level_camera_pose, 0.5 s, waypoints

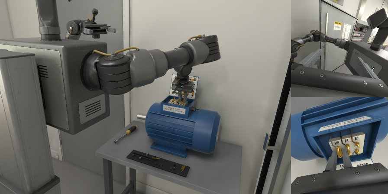R 226 401 1097, 14 95 29, -90 0 43, 18. L -207 28 1011, 53 7 -85, -85 6 -52, 110. Base. Camera 701, 1 33 94, 100 -2 0
R556600524514595529410500543018 L448507503553507415415506448110 B500500500

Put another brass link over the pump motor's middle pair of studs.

R555594519515595529410501543018
